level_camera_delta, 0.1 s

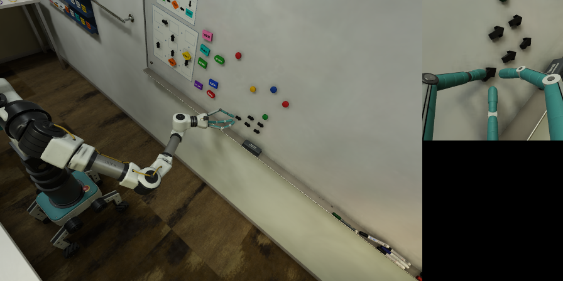R 281 847 787, 98 -1 22, 12 86 -49, 24, tips 0 -18 199, 16 9 199, -16 9 199. Base. Camera 1819, 15 79 59, 98 -19 0

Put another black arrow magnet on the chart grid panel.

R523500511497500496499t500501500i500500500m500500500 B500500500
